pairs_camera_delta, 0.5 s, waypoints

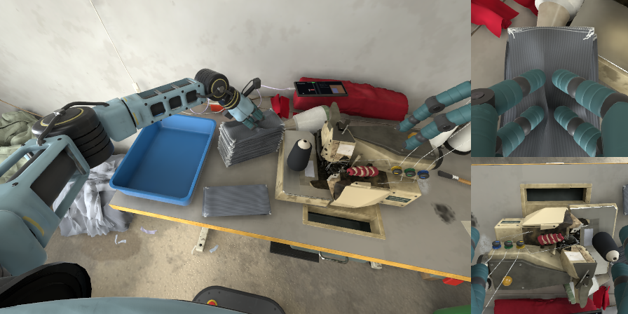R 330 -26 320, 0 60 80, -98 -16 12, 112, tips 19 -66 131, 19 66 131, -19 66 131, -19 -66 131. L 70 -125 701, 59 25 77, 41 74 -54, 5, tips 19 10 131, 19 -11 131, -19 -13 131, -19 12 131. Camera 617, 0 -59 -80

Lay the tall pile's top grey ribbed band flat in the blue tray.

R: position x=+0 y=+0 z=+0 rotation rx=+0.0 ry=+0.0 rz=+0.0 | L: position x=+1 y=-7 z=-9 grip=-5 thumb thumb_x=+0 thumb_y=-10 thumb_z=+0 index index_x=+0 index_y=+9 index_z=+0 middle middle_x=+0 middle_y=+11 middle_z=+0 ring ring_x=+0 ring_y=-10 ring_z=+1
